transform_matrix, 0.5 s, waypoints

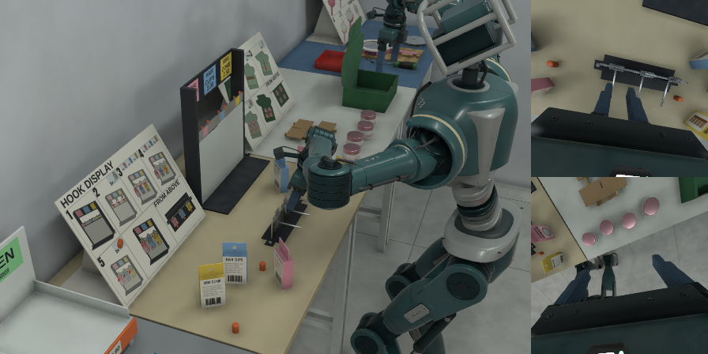R 361 -313 304, 6 1 -100, 0 -100 -1, 110. L 360 276 108, 31 4 -95, 16 -99 0, 26. Base. Camera -327 1545 1056, 45 -73 -52, -85 -52 1
right matrix: 0.998 0.004 0.057 0.361 0.003 -1.000 0.012 -0.313 0.057 -0.011 -0.998 0.304; gripper: 0.110
left matrix: 0.938 0.158 0.309 0.360 0.152 -0.987 0.045 0.276 0.312 0.005 -0.950 0.108; gripper: 0.026
base: 0.000 0.000 0.000

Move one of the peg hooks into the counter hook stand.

right matrix: 0.998 -0.004 0.061 0.361 -0.004 -1.000 0.005 -0.313 0.061 -0.005 -0.998 0.305
left matrix: 0.927 0.171 0.333 0.373 0.162 -0.985 0.055 0.290 0.337 0.003 -0.941 0.049
